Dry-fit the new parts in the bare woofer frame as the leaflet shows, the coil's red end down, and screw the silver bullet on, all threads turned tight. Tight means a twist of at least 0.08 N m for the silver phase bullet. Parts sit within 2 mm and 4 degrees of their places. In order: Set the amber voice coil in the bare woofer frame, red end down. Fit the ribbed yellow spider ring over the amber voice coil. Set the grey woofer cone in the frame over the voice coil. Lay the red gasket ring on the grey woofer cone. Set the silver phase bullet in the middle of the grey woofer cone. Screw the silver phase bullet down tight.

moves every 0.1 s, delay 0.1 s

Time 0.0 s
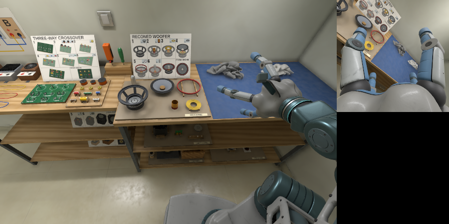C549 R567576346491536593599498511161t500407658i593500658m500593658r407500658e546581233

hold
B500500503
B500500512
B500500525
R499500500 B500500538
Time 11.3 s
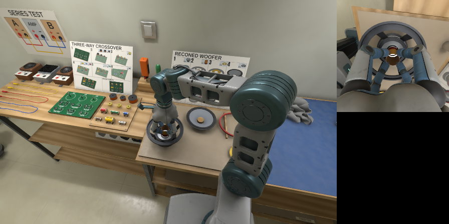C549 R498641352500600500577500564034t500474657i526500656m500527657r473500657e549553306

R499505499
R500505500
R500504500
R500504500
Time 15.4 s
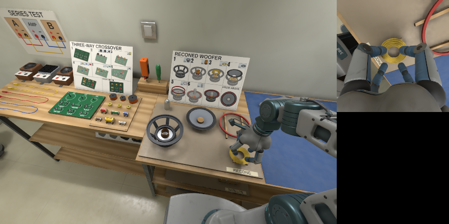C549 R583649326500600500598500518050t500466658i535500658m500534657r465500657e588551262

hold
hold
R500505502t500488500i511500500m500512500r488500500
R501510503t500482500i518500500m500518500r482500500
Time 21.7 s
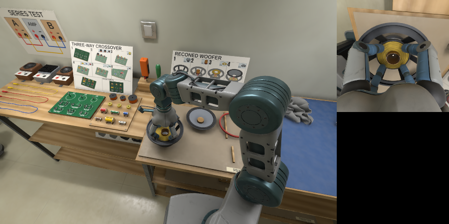C549 R498646351500600500579500561068t500457657i543500657m500544658r457500657e550557307

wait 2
Rt500507498i489500497m500489497r510500497
R500498500t500503499i495500498m500495498r505500498
R500495500t500498500i501500500m500501500r499500500
R500492500t500496500i504500500m500503500r496500500
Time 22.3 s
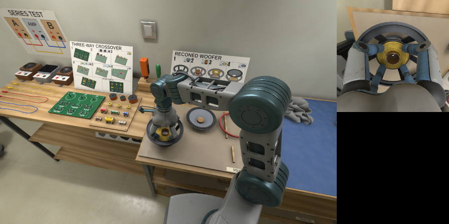C549 R498646351500600500579500561068t500457657i543500657m500544657r457500657e550557307

R500485500t500495500m500504500
R500479500t500497500m500503500
R500476500
R500477500
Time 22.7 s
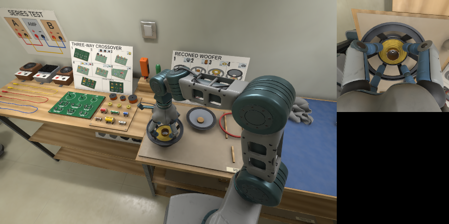C549 R498638351500600500579500561075t500453657i547500657m500547657r453500657e551556305

R500485500
R499493500
hold
R500500500
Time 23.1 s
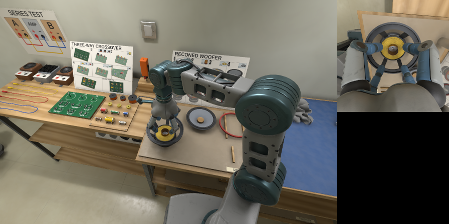C549 R498633351500600500579500561075t500453657i547500657m500547657r453500657e552555305

hold
hold
R504491501503500503500t500494500i507500500m500506500r493500500
R508484503508501507500t500482500i519500500m500518500r482500500
R516485506512502509500t500471500i529500500m500529500r471500500
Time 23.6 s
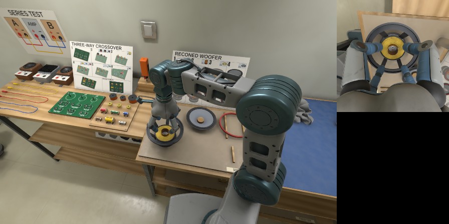C549 R499631352497600504579500561082t500449657i550500657m500550657r450500657e557554301

R522491511514502510500t500466500i536500500m500536500r464500500
R526495513514503510500t500472500i527500501m500527501r474500501
R528496513515503510500i519500499m500520499r481500499
R528496513515503510500t500493500i509500499
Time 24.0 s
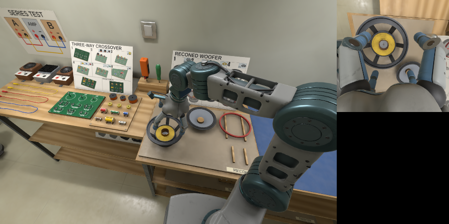C549 R508627357483596524582500558158t500410658i587500659m500587658r414500658e571551290

R528497513514503510500t500498500
R532499516512504509500r498500500
R536502519508504506500
R534506519498504500500
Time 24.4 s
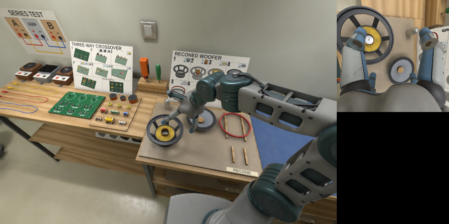C549 R521626364473586543585500553161t500407658i593500657m500594657r407500657e580551280

R529509518489504495500
R526511518485503492500
R526512517484503490500
R526511516484504490500
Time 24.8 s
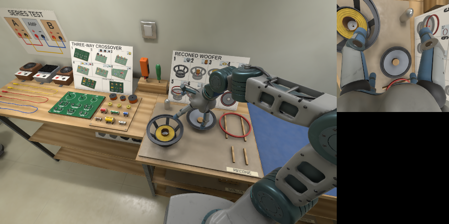C549 R535631372483595528588501548161t500407658i593500657m500594657r407500657e576552291

R524512516485504490500
R522517515486503490500
R518523513487502491500
R510527508490502494500e491515530
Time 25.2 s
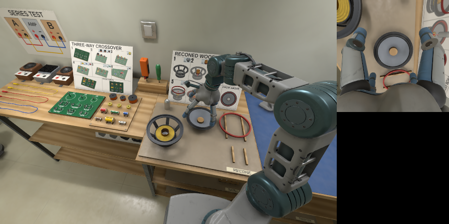C549 R545637377496600509589500545161t500407658i593500657m500594657r407500657e570556307

R504527502493501497500e495512520
R501518499
R499508500
R499502500500500500500
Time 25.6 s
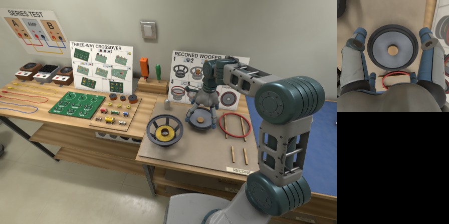C549 R546646378500600500590500544161t500407658i593500657m500594657r407500657e568559313

hold
hold
hold
R500505500
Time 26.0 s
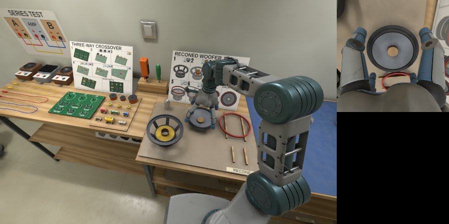C549 R546646378500600500590500544161t500407658i593500657m500594657r407500657e568560313

R501511501
R501514501
R500513500
R500510499
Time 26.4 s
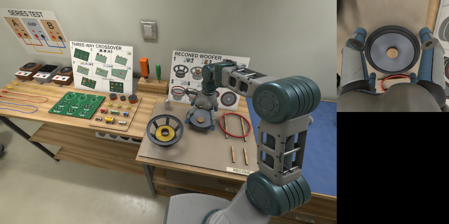C549 R547651379500600500590500544161t500407658i593500657m500594657r407500657e568561315

R500507500
hold
hold
hold
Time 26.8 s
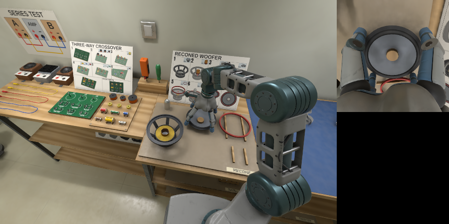C549 R546653379500600500590500544161t500407658i593500657m500594657r407500657e568561315

Rt500505500i495500500m500494500r505500500
hold
Rt500504500i495500500m500495500r505500500
Rt500503500
Rt500503501i496500502m500495502r505500502
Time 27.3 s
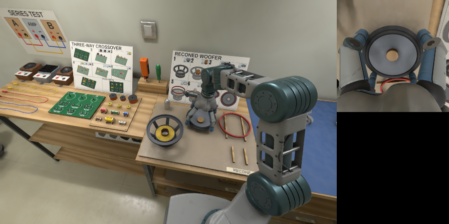C549 R546653379500600500590500544158t500412658i589500658m500588658r411500658e568561315

Ri496500502
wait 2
R500491500
R500480500
R499469499
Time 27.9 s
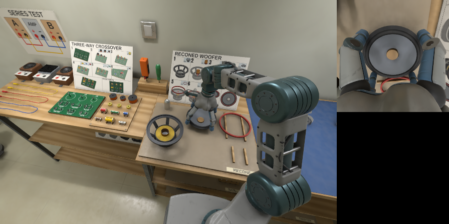C549 R547649379500600500590500544157t500412658i588500658m500588658r412500658e568560314

R497462498
R490458495500499500500
R481459489499497499500
R469471482499496499500
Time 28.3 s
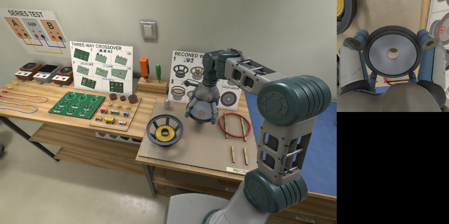C549 R540630375500600500589500546157t500412658i588500658m500588658r412500658e567556309

R459485478500495500500
R456495475500495500500
R455498475499495500500
R455500475499494500500
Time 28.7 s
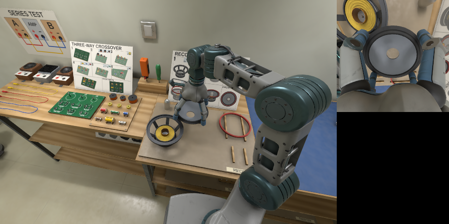C549 R524628366500600500586500552157t500412658i588500658m500588658r412500658e562554305

R455500475500494500500
R457501475500495500500
R460502477499495501500
R467507481499495501500
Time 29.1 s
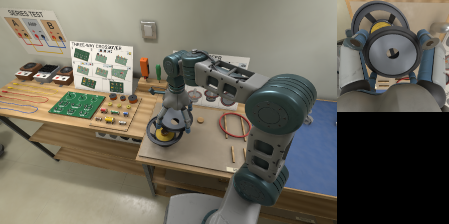C549 R505628355500600500581500558157t500412658i588500658m500588658r412500658e555554304

R475512485
R485516491500498500500
R493517497
R499513500e499504502
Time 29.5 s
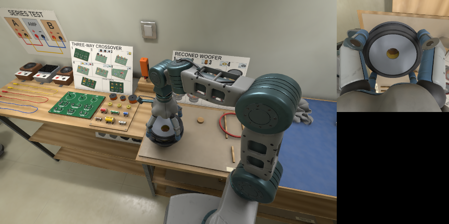C549 R498635351501600500579499561157t500412658i588500658m500588658r412500658e551555305

R501508500e501504501
R501504500e502504500
Re501501500
R500501500
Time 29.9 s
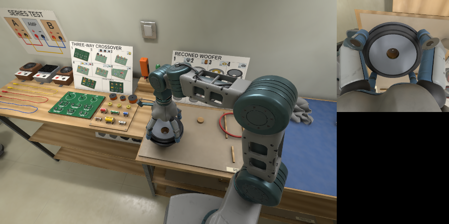C549 R498637351500600500579500561157t500412658i588500658m500588658r412500658e551556306

hold
hold
hold
R500499500t500501501i498500501m500498501r502500501
R500498500t500501500i499500500m500501500r499500500
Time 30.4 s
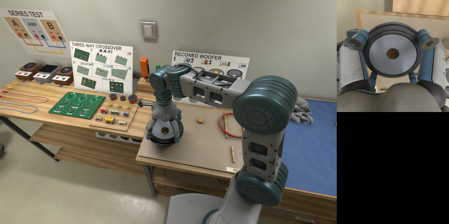C549 R498637351500600500579500561158t500412658i588500658m500588658r411500658e551556305

R500497500t500498500i502500500m500502500r498500500
R500497500t500496500i503500500m500503500r497500500
Ri503500500
Rt500498500i502500500m500503500r498500500
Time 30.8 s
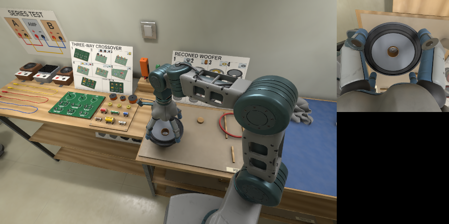C549 R498636351500600500579500561161t500408658i592500658m500593658r408500658e551556305

Rt500499500i502500500
Rr499500500
R501499500501500501500
R506493500504501503500
R514487501507502505500
R526488504511505507500
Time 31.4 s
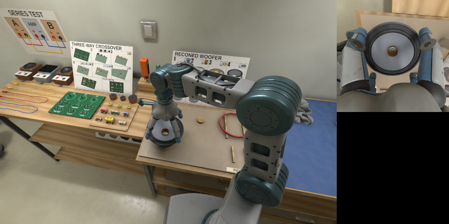C549 R500634351497600504580500560161t500407658i593500658m500593658r407500658e557554301

R537493506513507507500
R544496507514508506500
R546498507514509507500
R546499507514509507500
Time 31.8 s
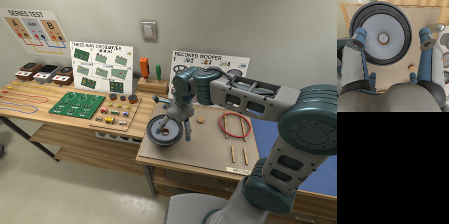C549 R515631355489596524586497551161t500407658i593500658m500593658r407500658e573551287

R546498507514508507500
R546498508514508508500
R546499508513508508500
R548503508507508506500
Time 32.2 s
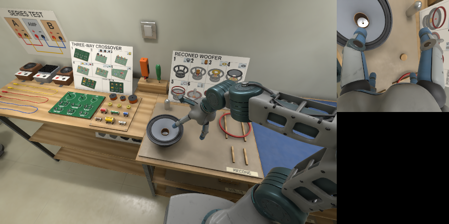C549 R535631359482587545592498539161t500407658i593500658m500593658r407500658e586551271

R548507509499508504500
R547511511492508501500
R546514511487508498500
R545516511484509497500
